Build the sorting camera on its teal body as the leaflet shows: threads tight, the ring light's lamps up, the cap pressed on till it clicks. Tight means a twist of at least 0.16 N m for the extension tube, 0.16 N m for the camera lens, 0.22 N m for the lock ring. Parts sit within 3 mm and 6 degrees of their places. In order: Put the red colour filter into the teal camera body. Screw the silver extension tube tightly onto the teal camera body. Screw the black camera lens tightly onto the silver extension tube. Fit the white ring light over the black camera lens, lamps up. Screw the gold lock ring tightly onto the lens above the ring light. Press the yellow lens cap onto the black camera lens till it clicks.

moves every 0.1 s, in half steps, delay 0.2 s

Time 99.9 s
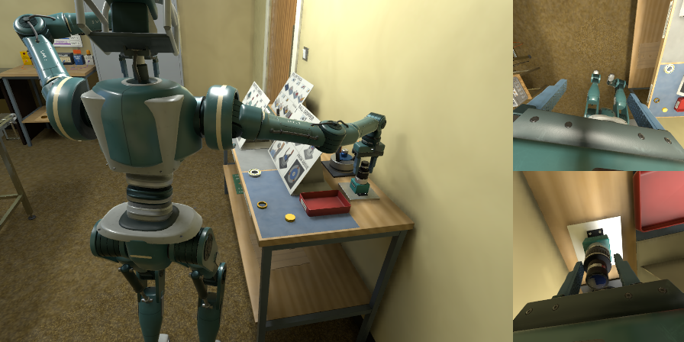C529 R612644513500600500408500462055e557583462 L391565543500600501600500491110e325522508

R500500498500394500500
R500500500498394500500
R500500500498392500500
R500500500500392500500
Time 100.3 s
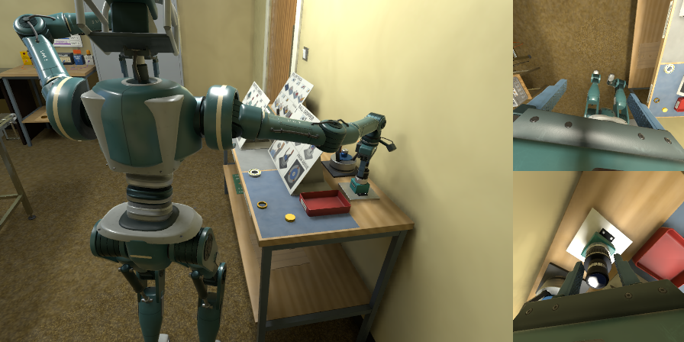C529 R612644513500600500464500407055e557582462 L391565543500600501600500491110e325522508

R500500500500394500500
R500500500500416500500
R500500500500460500500
hold
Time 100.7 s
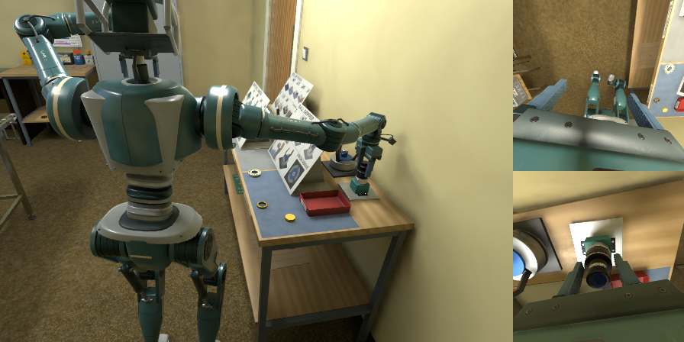C529 R612644513500600500542500409055e557582462 L391565543500600501600500491110e325522508

hold
R498500500500502500494
hold
R500500500500500500494
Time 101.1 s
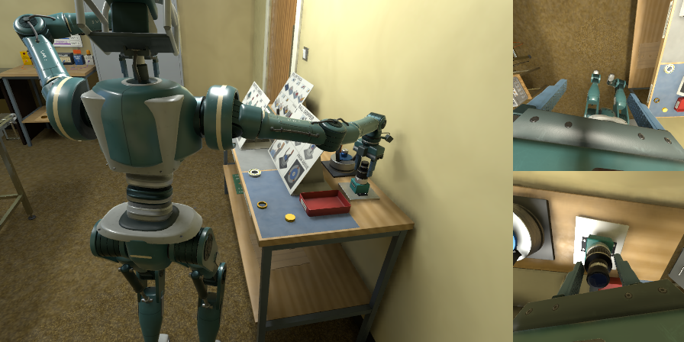C529 R612644513500600500551500414055e557582462 L391565543500600501600500491110e325522508

hold
R500500502500500500494
hold
R500500502500500500494
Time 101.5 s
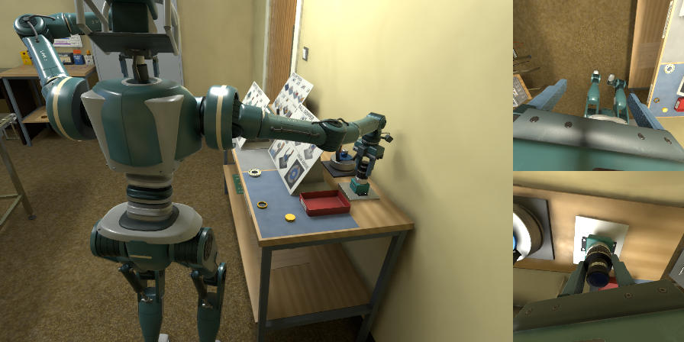C529 R612644513500600500551500414045e557582462 L391565543500600501600500491110e325522508

hold
R500500502500524500500
R500500502500568500500
R500500500500598500500
R500500500500606500500
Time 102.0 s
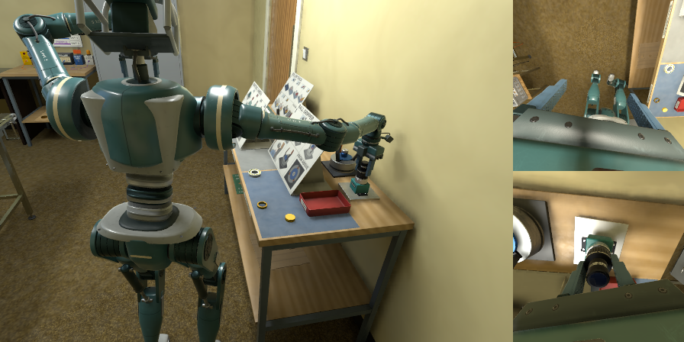C529 R612644513500600500538500407045e557582462 L391565542500600501600500491110e325522508

R500500500500608500500
R500500500500608500500
R500500500502608502500
R500500498502608502500
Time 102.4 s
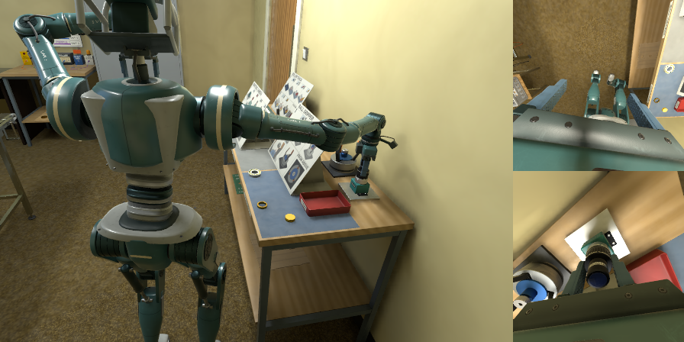C529 R612644513500600500460500409045e557582462 L391565543500600501600500491110e325522508

R500500498500608500500e498508500
R498500498500606500500
R498500498500608502500
R498500498500608502500
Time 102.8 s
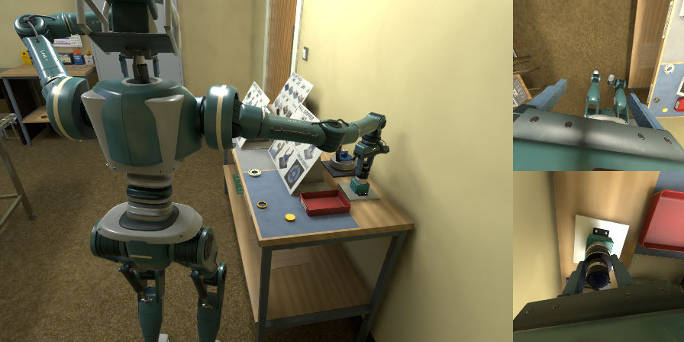C529 R612644514500600500406500467045e557583462 L391565543500600501600500491110e325522508

R496500497500608502500
R496500497500608502500
R496500497500582502500
R494500497500538502500
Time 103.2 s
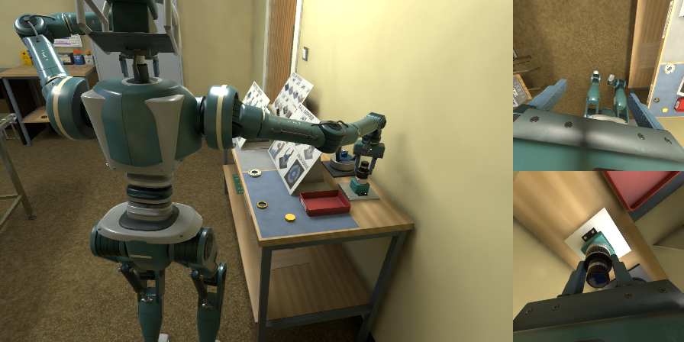C529 R613644513501600500417501556045e557584463 L391565543500600501600500491110e325522508

R494500497500510502500
hold
hold
R494500497500498502510
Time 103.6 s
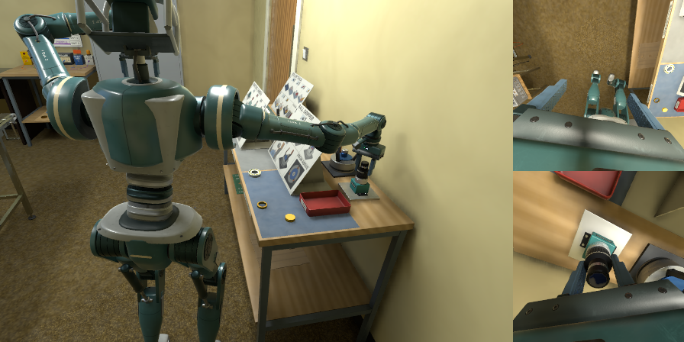C529 R613644513501600500428501569045e557584463 L391565543500600501600500491110e325522508

hold
hold
hold
R500500500500476500500
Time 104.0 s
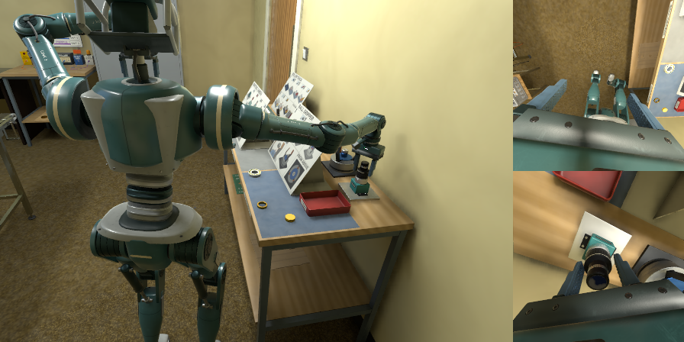C529 R612644513500600500427500569055e557584462 L391565542500600501600500491110e325522508

R500500500500432500500
R500498500500402500500
R500500500500396500500
R502500500500392500500
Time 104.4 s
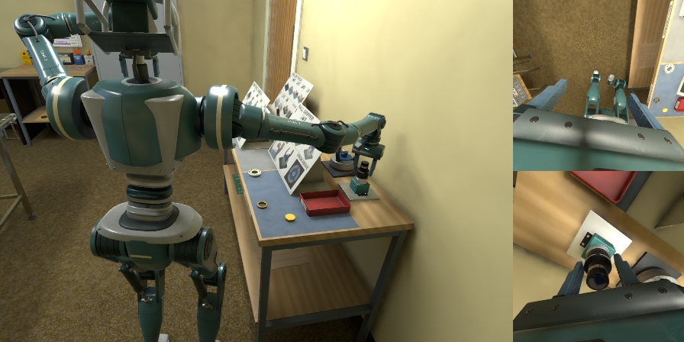C529 R612644513500600500409500541055e557583462 L391565543500600501600500491110e325522508

R502500500500392500500
R500500500500394500500
R500500500500392500500
R500500500500394500500
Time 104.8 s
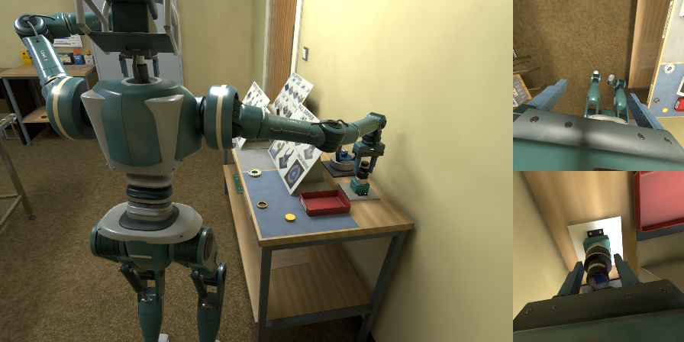C529 R612644513500600500408500462055e557583463 L391565543500600501600500491110e325522508

R500500500500392500500
R500500500500392498500
R500500500500392498500
R498500500500394500500
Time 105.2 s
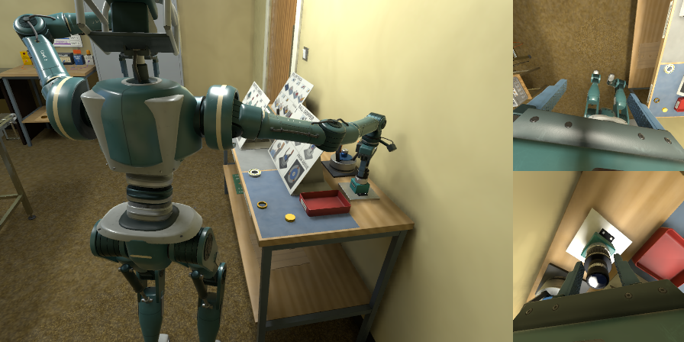C529 R612644513500600500465500406055e557582462 L391565543500600501600500491110e325522508

R500500500500394500500
R500500500500418500500
R500500500500460500500
hold
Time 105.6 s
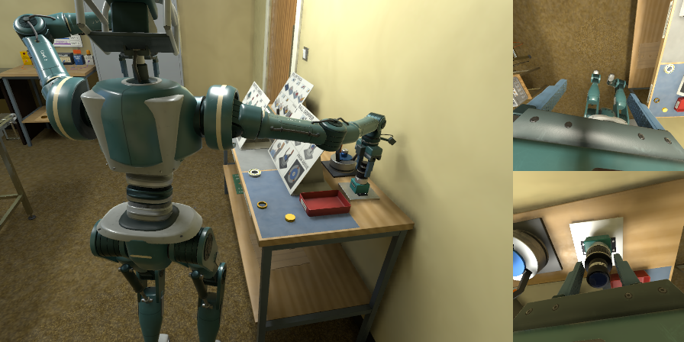C529 R612644513500600500542500409055e557581462 L391565543500600501600500491110e325522508

hold
R500500500500500500494
hold
R500500500500500500494
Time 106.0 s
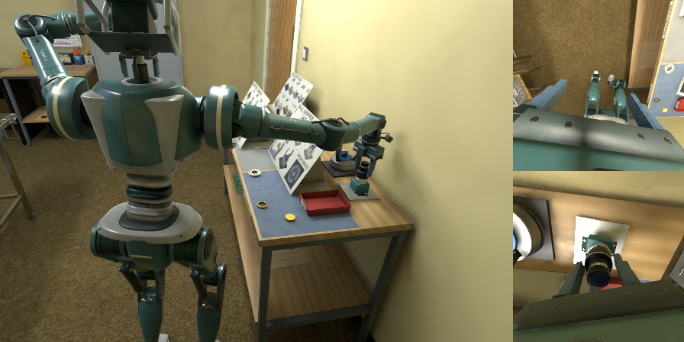C529 R612644513500600500551500414054e557581462 L391565543500600501600500491110e325522508

hold
R500500500500502500494
hold
R500500500500500500494
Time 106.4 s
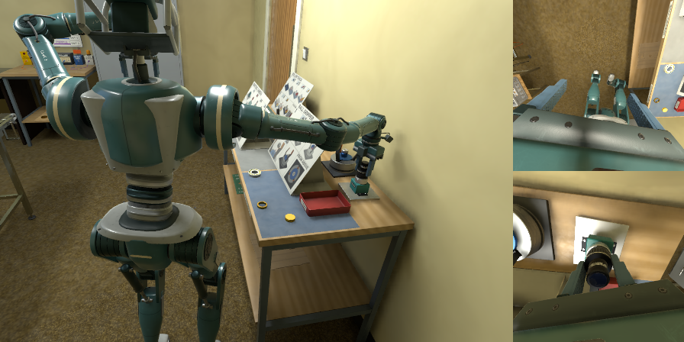C529 R612644513500600500551500414046e557581462 L391565543500600501600500491110e325522508

hold
R500500500500524500500
R500500502500568500500
R500500500500596500500e500510502
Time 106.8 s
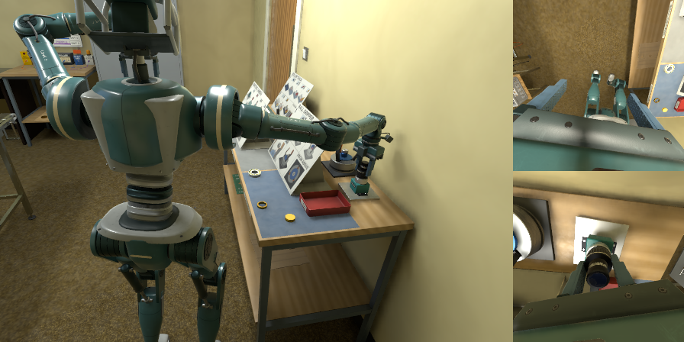C529 R612644513500600500544500410045e557581462 L391565543500600501600500491110e325522508

R500500500500606502500
R500500500500606502500
R500500500500608500500
R500500500500608500500
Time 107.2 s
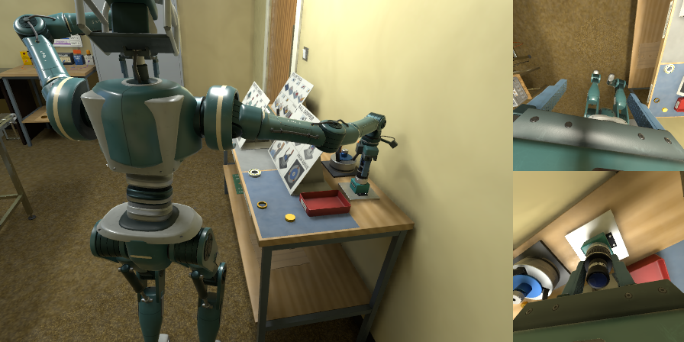C529 R612644513500600500469500405045e557583462 L391565543500600501600500491110e325522508

R500500498500608502500
R498500498500608500500
R498500498500608500500
R498500498500606502500
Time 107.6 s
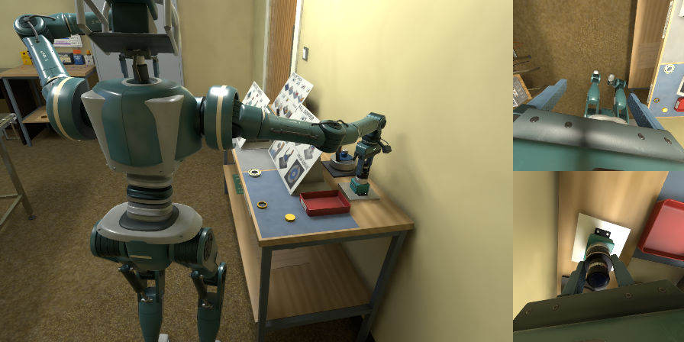C529 R612644513501600500409500458045e557583462 L391565543500600501600500491110e325522508

R498498498500608502500
R498498498500608502500
R496498497502608502500
R496498497502582502500
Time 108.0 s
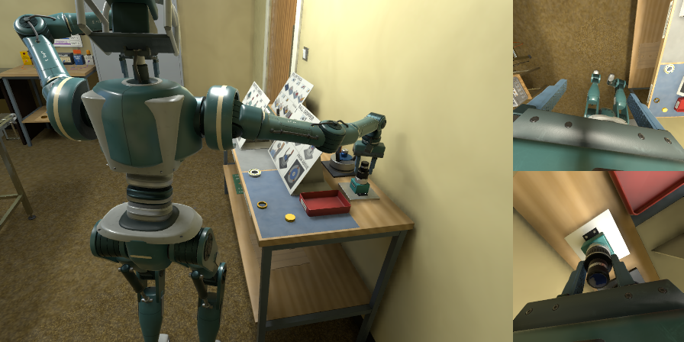C529 R613644513500600500407500538045e557583463 L391565543500600501600500491110e325522508

R496498497500540502500
hold
hold
R496498497500500502510
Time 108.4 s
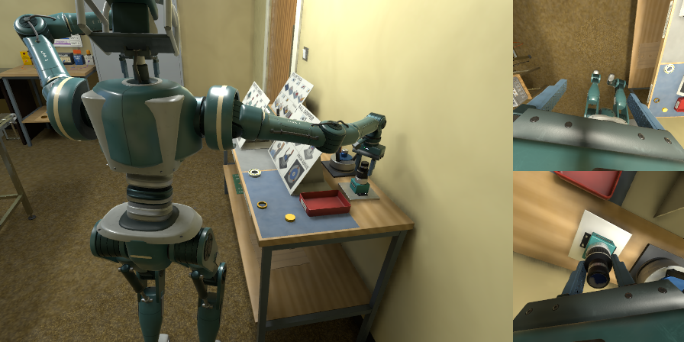C529 R613644513501600500428500569045e557583462 L391565543500600501600500491110e325522508

hold
hold
hold
R498502502500490500500
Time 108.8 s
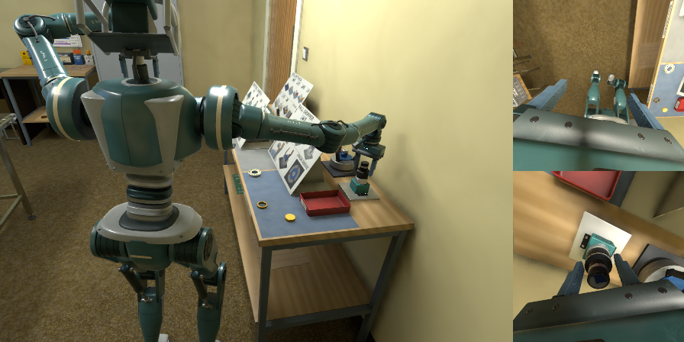C529 R612644513500600500428500570055e557583462 L391565543500600501600500491110e325522508

R498500500500454500500
R500500500500414500500
R502500500500396500500
R500500500500392500500
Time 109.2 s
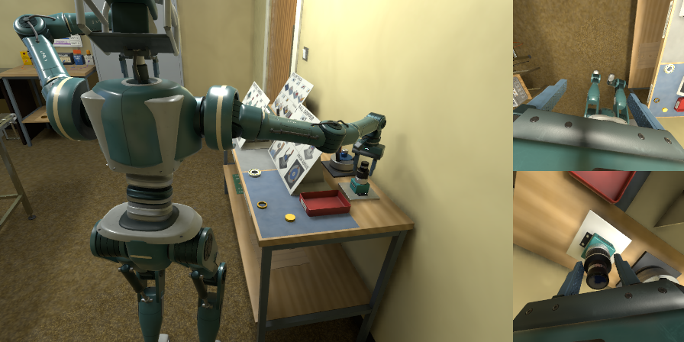C529 R612644513500600500409500541055e557583462 L391565543500600501600500491110e325522508

R500500500500392498500
R500500500500394498500
R500500500500394500500
R500500500500394500500
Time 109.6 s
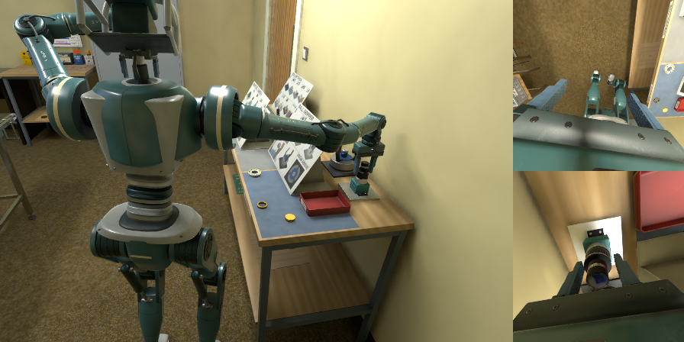C529 R612644513500600500408500462055e557582462 L391565543500600501600500491110e325522508

R498500500500392500500
R500500500500392500500
R500500500500392500500
R500500500498392498500
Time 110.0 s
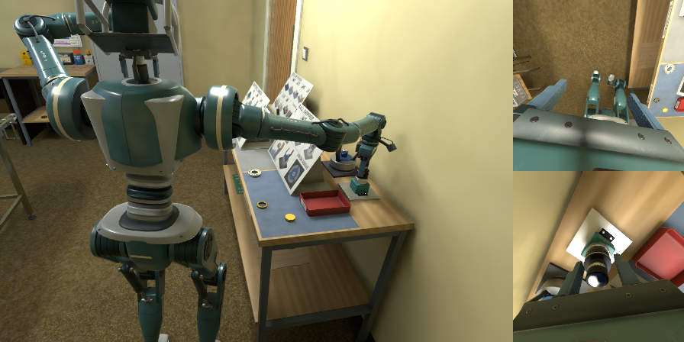C529 R612644513500600500464500407055e557582462 L391565543500600501600500491110e325522508

R500500500500394498500
R500500500500402500500
R500500500500438500500
R500500500500478500500
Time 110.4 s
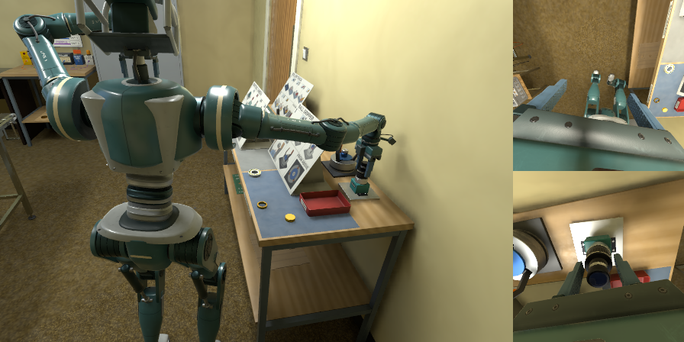C529 R612644513500600500542500409055e557581462 L391565543500600501600500491110e325522508

hold
R500500500500500500494
hold
R500500500500502500494
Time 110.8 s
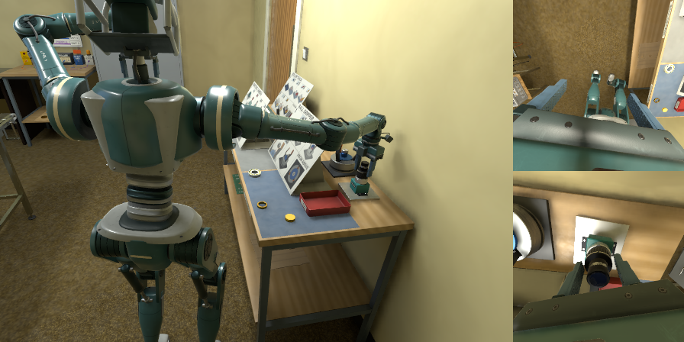C529 R612644513500600500551500414052e558581462 L391565543500600501600500491110e325522508

R500500500500502500494
R500500500500500500494
hold
R500500502500508500494
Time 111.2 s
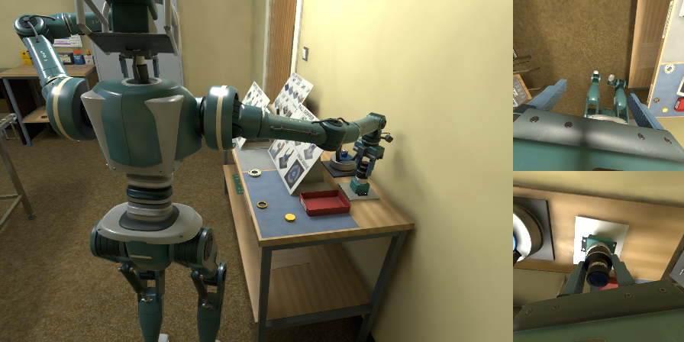C529 R612644513500600500550500414046e558581462 L391565543500600501600500491110e325522508

R500500502500546500500
R500500500500586500500e498508500
R500500500500602500500
R500500500500606502500
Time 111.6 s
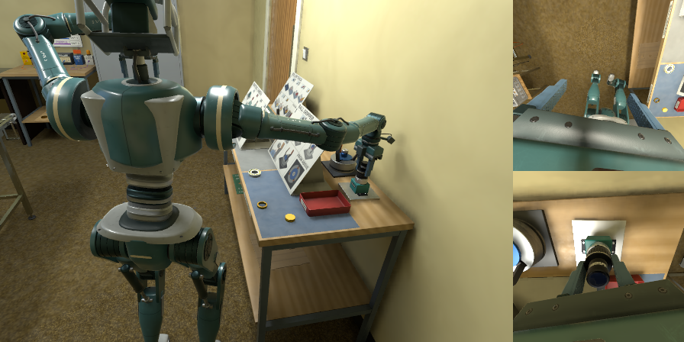C529 R612644513500600500519500402045e557582462 L391565543500600501600500491110e325522508

R500500500500608502500
R500500500500608500500
R500500498500606500500
R500500498500608502500
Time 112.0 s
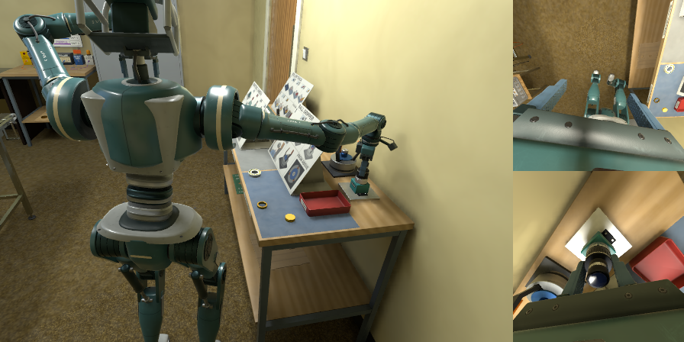C529 R612644513500600500442500419045e557583462 L391565543500600501600500491110e325522508

R498500498500608502500
R498500498500608500500
R498500498500608502500
R498500498500608502500
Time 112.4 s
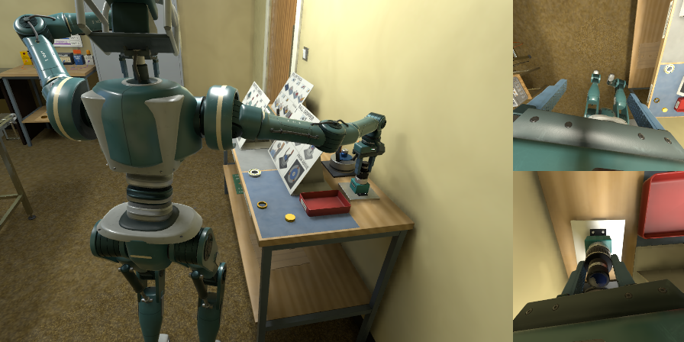C529 R612644513500600500401500487045e557583462 L391565543500600501600500491110e325522508

R496498497500608502500
R496498497500598502500
R496498497500562502500
R496498497502522502500
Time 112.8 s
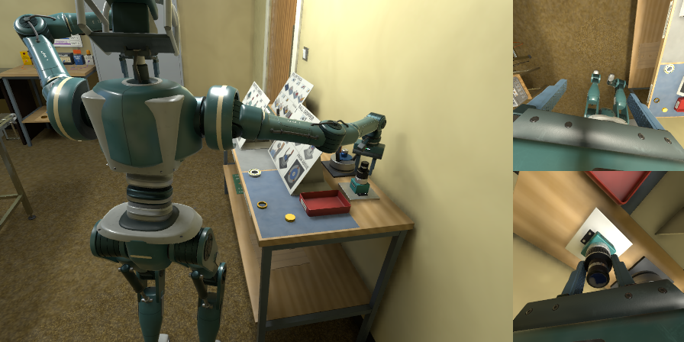C529 R613644513501600500421501562045e557583463 L391565543500600501600500491110e325522508

hold
hold
R494498499500498502510
hold
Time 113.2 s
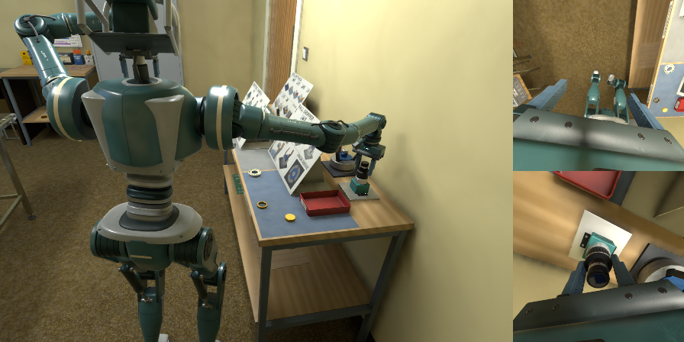C529 R613644513501600500428500569045e557583462 L391565543500600501600500491110e325522508

R498498498
hold
R500502500500494500500
R500500502500458500500
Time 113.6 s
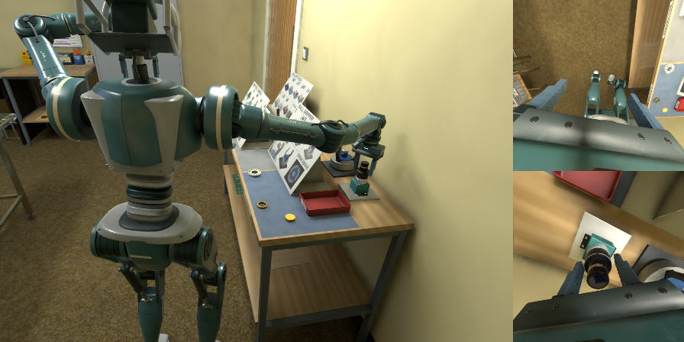C529 R612644513500600500428500569055e557583462 L391565543500600501600500491110e325522508

R500500500500420500500
R500500500500404500500
R500500500500400500500
R500500500500400500500
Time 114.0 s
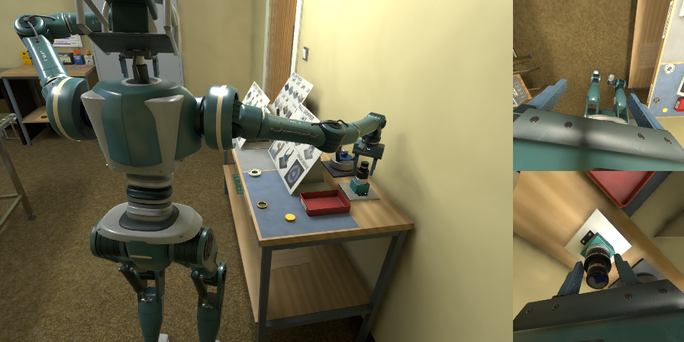C529 R612644513500600500403500525055e557583462 L391565543500600501600500491110e325522508

R500500500500400500500
R500500500500400500500
R500500500500400500500e496504497
R500500500500400498500
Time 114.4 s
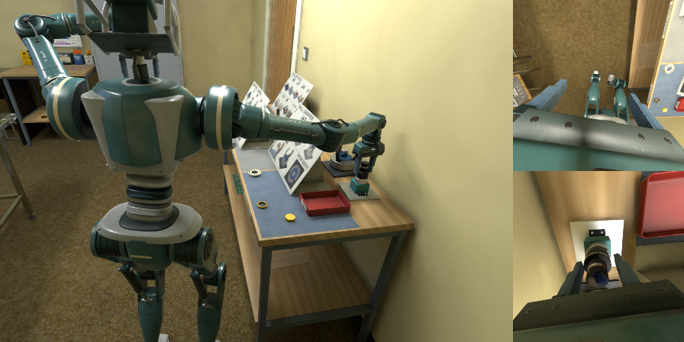C529 R612644513500600500413500452055e557582462 L391565543500600501600500491110e325522508

R500502500500400500500
R500500500500400500500
R500500500500400500500
R500500498500400500500
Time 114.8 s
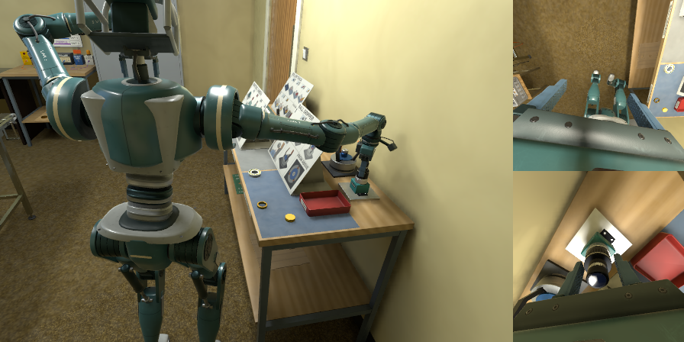C529 R612644513500600500470500405055e557583462 L391565543500600501600500491110e325522508

R500500500500410500500
R500500500500442498500
R500500500500480500500
hold
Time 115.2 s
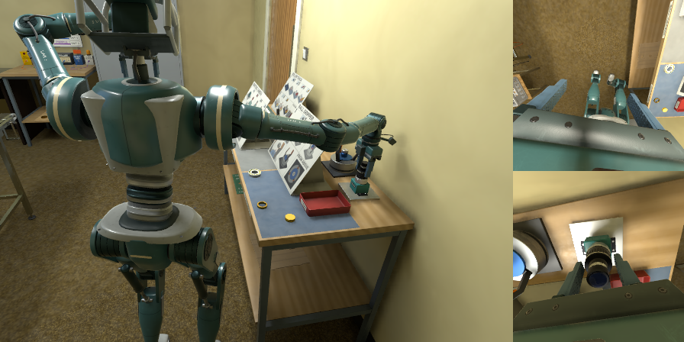C529 R612644513500600500532500405055e557582462 L391565543500600501600500491110e325522508

R500500502500500500494
hold
hold
R500500498500502500494
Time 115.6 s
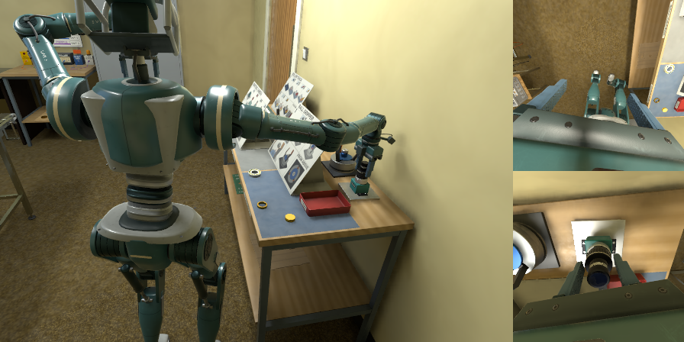C529 R612644513500600500533500406049e557582462 L391565543500600501600500491110e325522508

hold
R500500500500500500494
hold
R500500500500500500494
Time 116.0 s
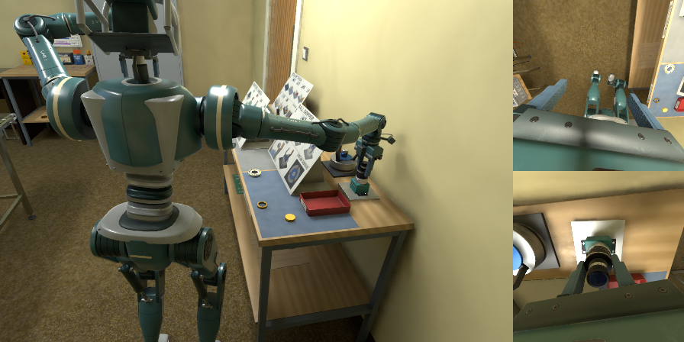C529 R612644513500600500533500406046e557582462 L391565543500600501600500491110e325522508

R500500500500506500500
R500500500500542500500
R500500500500580500500
R500500500500596500500
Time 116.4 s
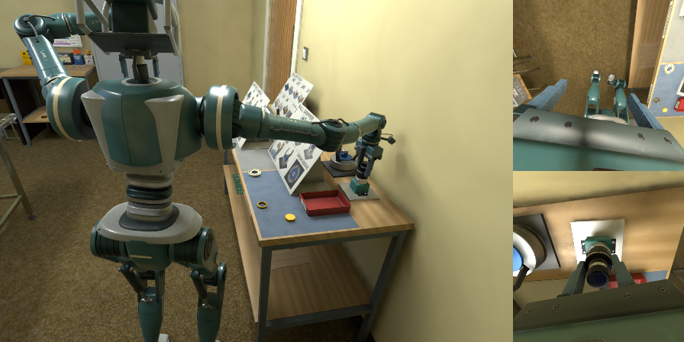C529 R612644513500600500520500402045e557582462 L391565543500600501600500491110e325522508

R500500500500600502500
R500500500500602502500
R498500500500600500500
R498500500500600500500
